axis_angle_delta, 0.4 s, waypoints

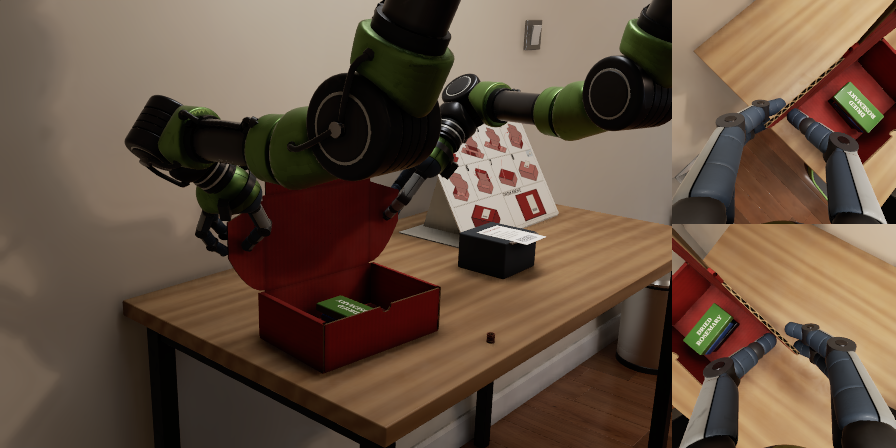R 607 -160 169, 42 40 -81, 69 -72 1, 13, tips 0 -17 146, 12 10 147, -12 17 146. L 606 158 169, 43 -39 -81, -69 -72 -1, 9, tips 0 12 146, 12 -7 147, -12 -22 147. Base. Camera -312 742 501, 74 -62 -27, -64 -77 1

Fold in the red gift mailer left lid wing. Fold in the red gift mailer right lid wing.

right position: -1.4 0.2 0.0; rotation: 0.00 0.03 -1.00 3.4; gripper: 0.0; thumb: 0.0 1.7 -0.7; index: 0.0 -1.3 -0.6; middle: 0.0 -1.2 -0.4
left position: -1.4 -0.2 0.0; rotation: -0.05 -0.10 0.99 3.3; gripper: 0.0; thumb: 0.0 -2.0 -1.1; index: 0.0 1.3 -0.8; middle: 0.0 1.9 -0.7
base: 0.0 0.0 -0.1
